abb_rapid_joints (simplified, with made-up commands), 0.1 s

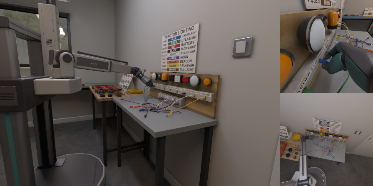R joints -33 83 210 -52 -71 137, 785 290 909, 62 13 -77, 21 -98 0, 0, tips 14 38 122, 19 59 122, 7 32 75, -8 28 68, -17 30 59. Torso joints 634. Base. Camera 341 -1054 1074, 22 96 -17, 97 -22 2
MoveAbsJ [-32.7,83.4,209.6,-52.1,-70.7,137.0], v10, fine, tool0;
g_MoveTo 0.0;
Set_thumb [14.1,37.7,121.9];
Set_index [18.5,58.7,121.8];
Set_middle [6.7,32.4,74.6];
Set_ring [-8.2,28.1,68.0];
Set_little [-16.5,29.9,58.7];
Set_torso [633.7];
Set_base [0.0,0.0,0.0];

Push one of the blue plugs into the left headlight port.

MoveAbsJ [-32.9,83.3,214.1,-52.1,-70.7,137.1], v200, fine, tool0;
Set_thumb [18.2,51.7,116.4];
Set_index [18.2,46.7,118.3];
Set_middle [6.8,31.7,71.9];
Set_ring [-8.3,28.4,64.8];
Set_little [-16.3,30.8,58.1];
Set_base [0.1,0.2,0.0];
